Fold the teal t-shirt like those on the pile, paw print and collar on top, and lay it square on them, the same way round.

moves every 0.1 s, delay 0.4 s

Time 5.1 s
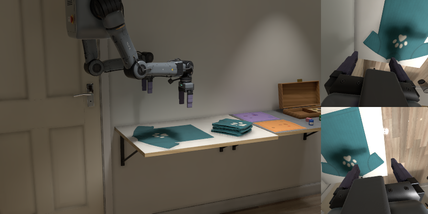C513 R535631828500600500537500407094e470571766 L479626910500600500537500407094e403580862

hold
B500499502
B501495507
B503491513
B505486520
B507481527
B508477533
B510473539
B511470545
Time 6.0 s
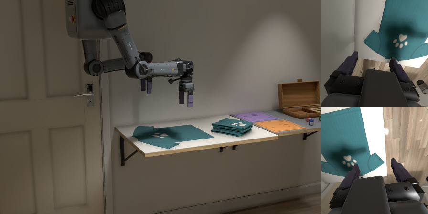C513 R536631830500600500540500408094e471571766 L477626910500600500540500408094e403580860

B512466551
B514462556
B516459560
B517457564
B518454568
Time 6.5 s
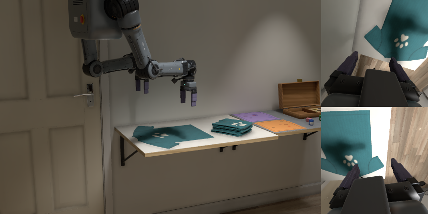C513 R540631836500600500551500414094e484571765 L471626908500600500551500414094e404580848

B519452572
B520450575
B521448578
B521447579
B521446580
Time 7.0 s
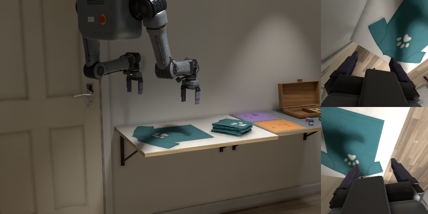C513 R544632850500600500572500431094e507571766 L459626901500600500572500431094e409580828

B522445581
B522445582
B522446582
B522446581
B522447579
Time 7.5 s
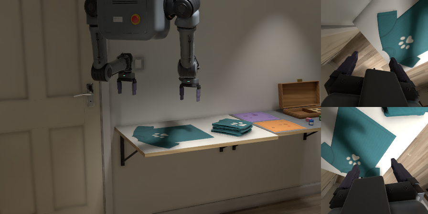C513 R544632867500600500590500456094e534571776 L447626890500600500590500456094e422580805

B521448577
B520450575
B519452572
B518454569
B516457565
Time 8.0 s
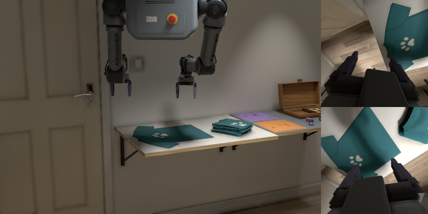C513 R540631883500600500599500483094e558571794 L441626877500600500599500483094e442580787

B515460560
B514462555
B513465550
B511470545
B510474539
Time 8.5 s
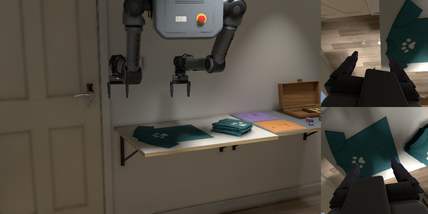C513 R530631897500600500599500513094e573571816 L437626862500600500599500513094e464580777

B508478533
B506482527
B504486520
B503490514
B502495507
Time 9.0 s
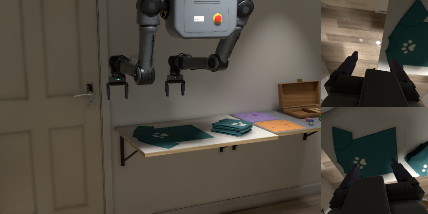C513 R523631904500600500595500531094e580571833 L438626853500600500595500531094e480580774

hold
hold
hold
hold
R501501499500499500500 L501501500500501500500
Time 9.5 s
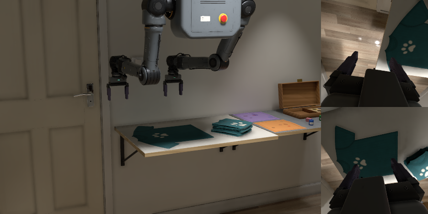C513 R520631906500600500593500536094e582571839 L438626850500600500593500536094e486580773

R502502499500498500500 L502502499500502500500
R504503498500496500500 L504503499500503500500
R506504496500495500496 L505504499500505500496
R508505494500493500500 L506506498500507500500
R510507494500491500494 L507508497500509500494
R512508493500490500500 L509509497500510500500
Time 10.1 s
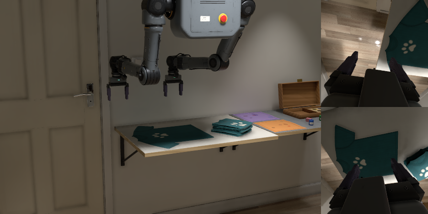C513 R521632905500600500593500538094e582571839 L438627850500600500594500535094e486580773

R513509492500489500496 L510510496500511500496
R514511491500488500500 L511511496500512500500
R514511491500487500497 L512513496500514500496
R516512490500485500500 L513513496500515500500
R517513489500484500496 L514514495500515500496
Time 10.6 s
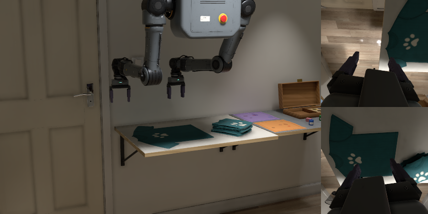C513 R526635902500600500586500551088e586574835 L442630849500600500598500521088e489580771

R518514488500484500500 L514515495500515500500
R518514488500484500496 L515516495500516500496
R519515488500483500500 L515517495500517500500
R519516488500483500496 L515517495500517500496
R520516488500483500500 L515517495500517500500
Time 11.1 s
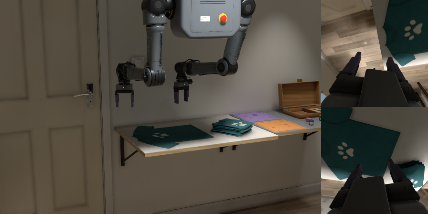C513 R534642897500600500569500572077e593577830 L449637846500600500600500494077e493581767

R520516488500482500496 L516517495500518500496
R520517488500482500500 L516518495500517499500
R519517487500483500496 L515518495500517499496
R518516488500483500500 L515518495501517500500
R518517488499483500497 L514518495501517500497
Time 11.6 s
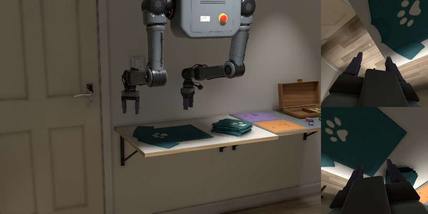C513 R545650890500600500542500591069e603579824 L458647843500600500592500462069e494580761

R518517489499484500500 L514519495500516500500
R517516489500485500496 L514518496500515500497
R517517489500486500500 L513518496500514500500
R516517490500486500500 L512518496500514500497
R514515492500487500500 L511517497500513500500
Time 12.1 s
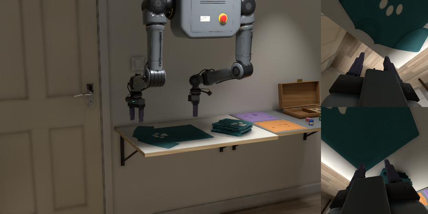C513 R554659884500600500512500599058e613580821 L465656841500600500577500436058e493580757

R512515492500488500496 L510516497500511500500
R511515493500490500500 L509516497500510500500
R510514494500491500500 L508516497500509499497
R508514495500493500500 L506515498500507500500
R507513496500494500500 L505514499500506500500
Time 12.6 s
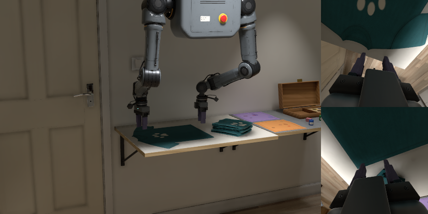C513 R564669877500600500481500598054e623578823 L473667838500600500553500415052e487580756

R504512497500496500500 L504513499501504500500
R503511498500498500497 L503512500501502500500
R501510499500499501497 L500512499500501500500
R500509500500499500497 L500510500
R500508500500500500500 L500509500
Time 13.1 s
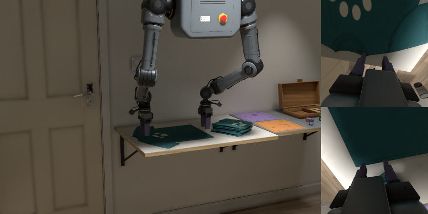C513 R570677874500600500465500594050e627577826 L477676837500600499539500408049e483580758

R500507500 L500508500
R500506500 L500506500
R499505500 L500505500
R500503500 L500503500
R500502500 L500502500
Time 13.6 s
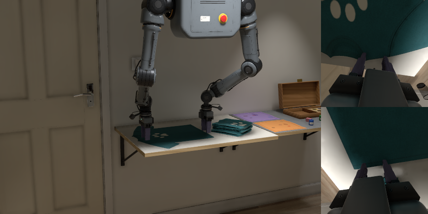C513 R570682873500600500463500593047e626577828 L478682837500600500537500407049e482580760

hold
L500500500
hold
hold
L500501500
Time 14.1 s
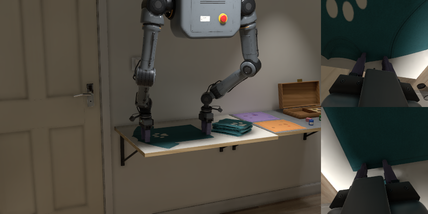C513 R570685873500600500463500593047e625577829 L478685837500600500537500407049e482580762

R500502500 L500503500
R500505500 L500505500
R500506500 L500507500
R500506500 L500507501500500500497
R500505500 L500506500500500500496
R500504500 L500505500500500500509
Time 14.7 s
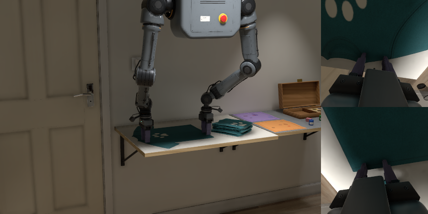C513 R570685873500600500463500593047e625577829 L478686837500600500537500407049e482580762

R500502500 L500504499
L501503498
R500501499
L500502498
hold
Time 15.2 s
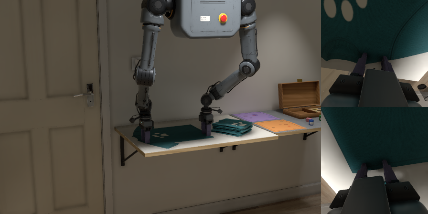C513 R570687874500600500463500593047e624577830 L478687837500600500537500407045e481580764

hold
R501502499
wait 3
L500503498
R501502499500500500493 L500503498499500500493
hold
L500503498500500500493
R501502499500500500504
hold
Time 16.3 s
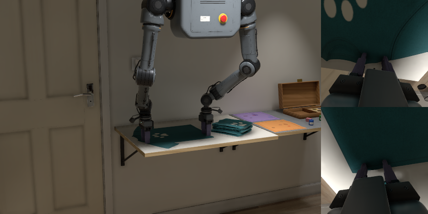C513 R570687874500600500463500593047e624577829 L478687837500600501537501407047e481580763

R501503499
R501503499500500500494 L501503498499500500494
R501502499
hold
hold
hold
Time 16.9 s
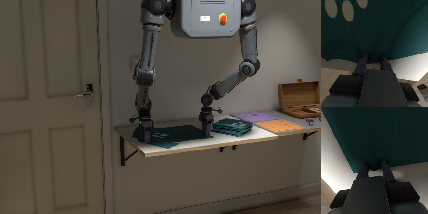C513 R570687874500600500463500593041e624577830 L478687837500600501537501407041e481580763

hold
R501502498500500500494 L501504498500500500493
hold
R501503499 L501503498
L501503498499500500504
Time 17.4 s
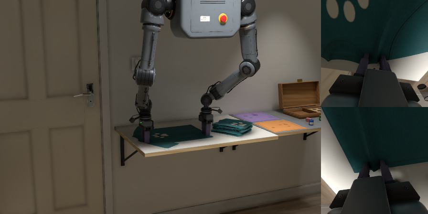C513 R570687874500600500463500593035e624577830 L478687837500600500537500407035e481580764

hold
hold
R501502498500500500493 L501503497500500500494
hold
hold
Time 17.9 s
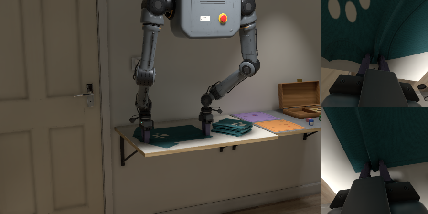C513 R570687874500600500463500593029e624577830 L478687837500600500537500407028e481580764

hold
hold
R501503499 L500503498
R501503499500500500494 L500503498499500500494
hold
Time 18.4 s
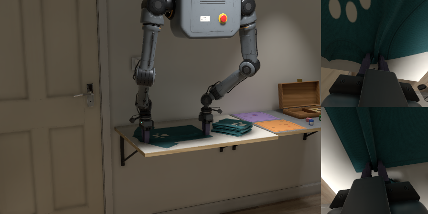C513 R570687874500600500463500593022e624577829 L478687837500600501537501407023e481580763

hold
hold
R501502498499500500494 L501503497499500500493
hold
hold
R501503498 L501504497
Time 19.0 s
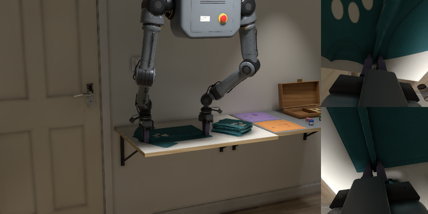C513 R570687874500600501463499593017e624577830 L478687837500600501537501407017e481580764

R501503498500500500496 L501504497500500500497
L501504497500500500497
hold
hold
L501503496
hold
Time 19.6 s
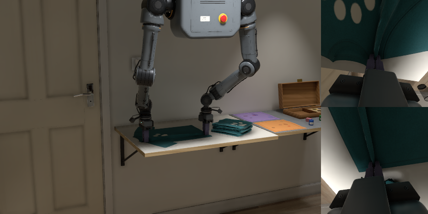C513 R570687874500600500463500593006e624577830 L478687838500600501537501407006e481580764

L500503497499500500495
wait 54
R501503498500501500497
hold
hold
hold
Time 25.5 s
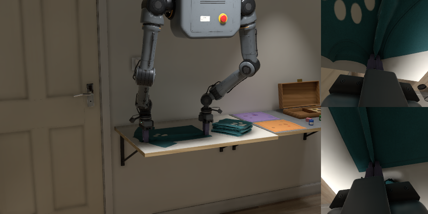C513 R570687874500600500463500593006e624577830 L478687837500600501537501407004e481580763

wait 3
R501501499 L500501497499501500500
R501499499500499499500 L500499497
R501495499 L500495498
R501490500500500500500 L500490500
R501487501 L499487501
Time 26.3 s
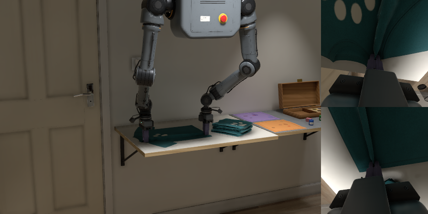C513 R570687874500600500463500593004e624577829 L478687837500600501537501407004e481580763

R500485502501500501500 L499485500501500500500
R500482501 L499482500
R500481500501500500500 L500480500501500500500
R500479502502500500500 L499479502501500501500
R500478501 L499478502501500501500
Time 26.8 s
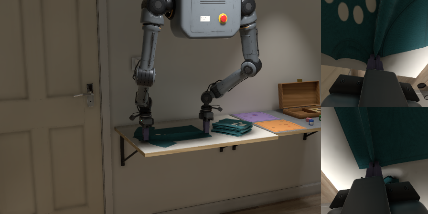C513 R570684874500600500463500593004e626577828 L478684837500600500536500407004e481580761

R500477502501500501500 L500477501501500500500
R500477501502500501500 L499476501502500500500
R500476501 L499476501502500501500
R499476501501500500500 L499477501
R499477502501500501500 L499477501501500501500
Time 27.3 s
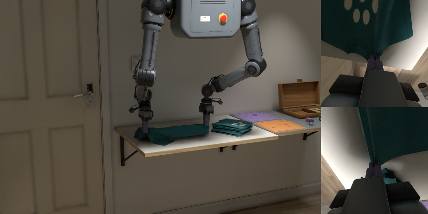C513 R570671874499600503463497593004e632576825 L478671837499600503536503407004e482579754

R500478502501500501500 L499477501
R500479501502500500500 L499479500501500500500
R500480502 L499480501
R501482501501500500500 L500482501501500501500
R500484502 L499484501501500501500
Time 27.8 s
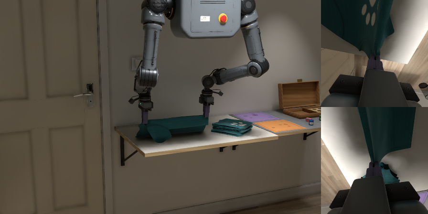C513 R570659875498600506463494593004e633576819 L477659838498600505536506407004e485578749

R500487501501500500500 L499487500
R500489501 L499489501501500500500
R501492500 L500492501
R499495500 L500496500
L500498500
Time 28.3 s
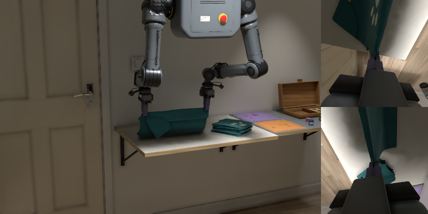C513 R570647876497600508463491592004e629578813 L477647838497600508536508407004e490578747

hold
hold
hold
hold
hold
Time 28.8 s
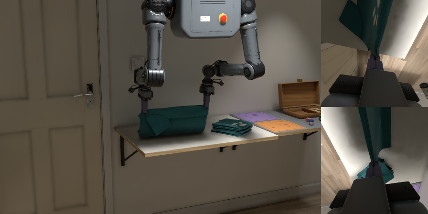C513 R570643876497600509463490592004e626579810 L477643839497600509536509407004e492578747

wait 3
Re500500494
Re496500486
Re496501483
Re497500485
Re498500487
Re499499488
Re500499489
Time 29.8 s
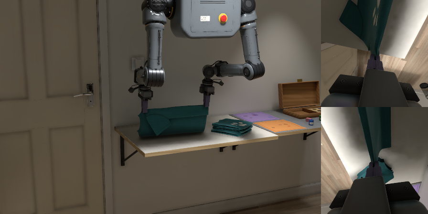C513 R570643876497600509463490592004e624579807 L477643839497600509536509407004e492578747

Re500499490
R500499501 L500499500500499501500
R500498500 L500498500
R500495500501501501500 L499496500501500501500
R501493500 L499493500
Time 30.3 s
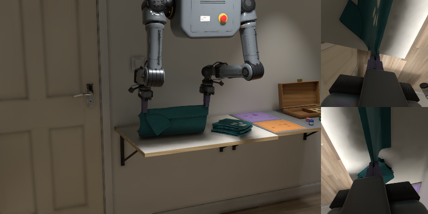C513 R570643876497600509463491592004e622579800 L477643839497600509536509407004e492578747

R500491500501500501500 L500491499501500500500
R500488500502500500500 L500489500502500500500
R501486499502500500500 L500487499502500501500
R501485499502500501500 L500484499
R500483499502500501500 L500483499502500501500
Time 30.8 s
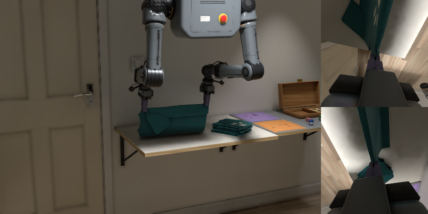C513 R570641876496599510464489593004e621578797 L477641839496599510537511408004e491578746

R500482500502500500500 L501482499502500501500
R500481499502500501500 L500481499502500501500
R501480499503500501500 L500480500503499501500
R501480499503500501500 L500480499503499501500
R500480500503500501500 L500480499502500501500
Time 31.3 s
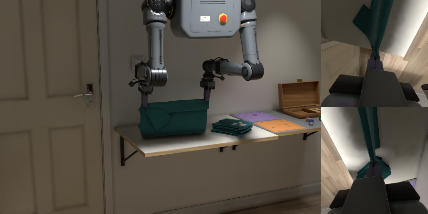C513 R570633876494599513464486592004e620578793 L477633838495599513537514408004e495578744

R500480499502500501500 L500479500502500501500
R501480499502500500500 L500480500503500502500e504499496
R500480499503500501500 L500481499e502499495
R500481500503500501500 L500481499502500501500
R501482500502500501500 L501482500503500501500
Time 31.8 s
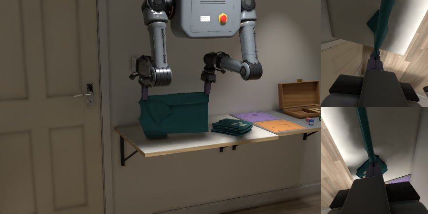C513 R570623875493598518464481591004e617577788 L477623838493598518537519409004e501577742

R500483499502500501500 L500483499
R500484499502500501500 L500484499502500501500
R501486500502500500500e500499498 L500486500
R500489500e501499499 L499488499501500501500
R500490500501500500500e500500499 L500490500
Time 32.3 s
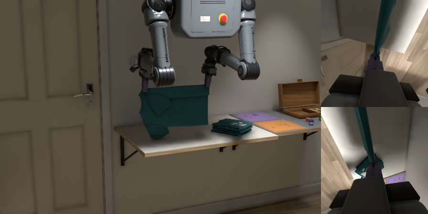C513 R570611875491597522464476590004e612576784 L477611838491597522536524410004e504576741

R500493500501500501500e498500498 L500493500501500500500
R500496500e499500498 L500496500
R501497500501500500500 L500498500
hold
hold
